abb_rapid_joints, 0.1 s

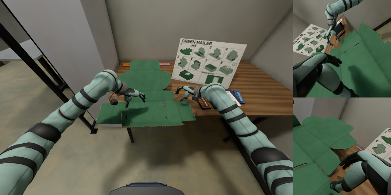R joints 43 44 -15 93 79 -66 32, 625 -207 827, 8 39 -92, 94 27 20, 44, tips 13 11 104, 18 68 105, 4 68 105. L joints 62 38 -33 99 97 -91 15, 540 59 862, 0 -2 -100, -39 92 -2, 81, tips 13 11 103, 17 -89 104, 3 -90 105. Torso joints 165. Base. Head 0 34. Camera 201 -1 1278, 68 0 -74, 0 -100 0
T_ROB_R: MoveAbsJ [42.7,43.9,-15.1,92.7,78.7,-66.4,31.6], vmax, fine, tool0;
T_ROB_R: g_MoveTo 44.4;
T_ROB_R: Set_thumb [12.6,10.9,104.3];
T_ROB_R: Set_index [17.7,67.8,105.2];
T_ROB_R: Set_middle [3.7,68.0,105.3];
T_ROB_L: MoveAbsJ [61.7,38.2,-33.2,99.4,97.0,-91.1,15.3], vmax, fine, tool0;
T_ROB_L: g_MoveTo 80.6;
T_ROB_L: Set_thumb [12.5,10.6,103.0];
T_ROB_L: Set_index [17.5,-89.2,103.8];
T_ROB_L: Set_middle [3.5,-89.7,105.3];
Set_torso [165.5];
Set_base [0.0,0.0,0.0];
Set_head [-0.1,34.1];

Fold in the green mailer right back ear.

T_ROB_R: MoveAbsJ [45.6,41.7,-15.4,86.5,76.6,-64.5,31.2], vmax, fine, tool0;
T_ROB_R: g_MoveTo 44.7;
T_ROB_R: Set_thumb [12.8,10.5,104.1];
T_ROB_R: Set_index [17.6,68.0,105.3];
T_ROB_R: Set_middle [3.6,67.7,105.0];
T_ROB_L: MoveAbsJ [60.3,35.5,-34.5,97.3,93.2,-88.9,12.5], vmax, fine, tool0;
T_ROB_L: g_MoveTo 80.5;
T_ROB_L: Set_thumb [12.6,10.7,103.0];
T_ROB_L: Set_index [18.1,-89.5,103.5];
T_ROB_L: Set_middle [3.6,-89.5,105.2];
Set_base [0.0,-0.1,0.0];
